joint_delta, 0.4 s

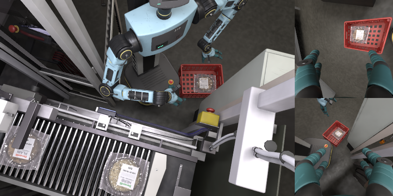R joints 11 34 -30 128 61 -86 42, 353 -50 829, 2 59 -81, 99 12 11, 85, tips 18 -50 131, 19 51 131, -19 51 131, -19 -51 131. L joints -6 72 -69 119 -5 -71 143, 201 386 610, 25 43 -87, -43 -75 -50, 112, tips 18 66 131, 19 -66 131, -19 -66 131, -19 66 131. Torso joints 642. Camera 525 -363 2010, -20 12 -97, 49 87 1

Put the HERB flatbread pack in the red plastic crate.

R498501499497499504497499t500500500i500500500m500500500r500500500 L499495501494499502499500t500500500i500500500r500499500 T514
